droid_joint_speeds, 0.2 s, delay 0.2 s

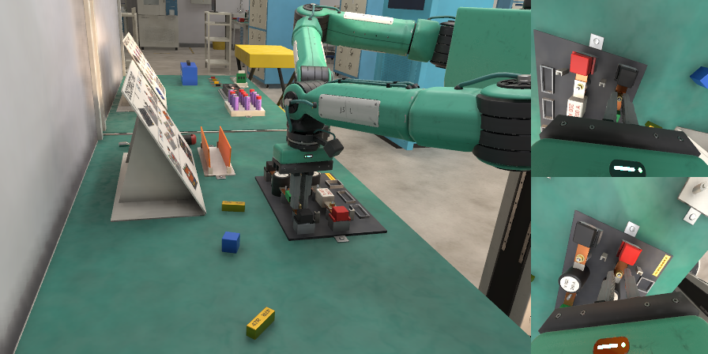R joints 97 30 -109 108 -89 74 -47, 527 -94 851, -1 -1 -100, -83 -56 1, 18. L joints 85 28 -94 94 85 -84 -17, 601 91 850, 1 0 -100, 99 11 1, 9. Torso joints 573. Base. Camera 863 861 1229, -22 -90 -38, -97 22 4

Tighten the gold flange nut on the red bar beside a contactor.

[0.01, 0.01, 0.04, 0.02, 0.00, 0.04, -2.16, 0.84, 0.08, 0.01, -0.07, 0.03, 0.06, 0.04, -2.16, 1.00, -0.016, 0.000, 0.000, 0.00]
